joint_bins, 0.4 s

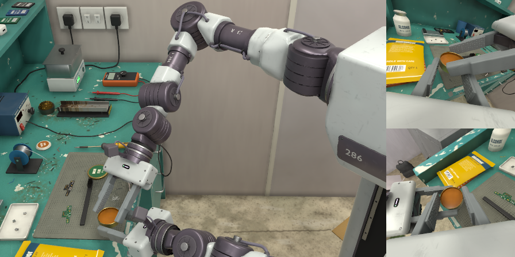R joints 94 95 -124 122 -5 -13 -101, 499 -412 79, 80 25 -55, 29 -96 0, 49. L joints 50 -15 -83 62 -4 -7 -132, 495 -416 57, 28 -94 -21, -96 -29 0, 48. Torso joints 615. Camera 791 173 780, -55 -58 -60, -72 69 -1

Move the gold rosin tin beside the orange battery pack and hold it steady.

128 128 128 128 128 128 128 97 127 128 128 128 130 129 127 95 128
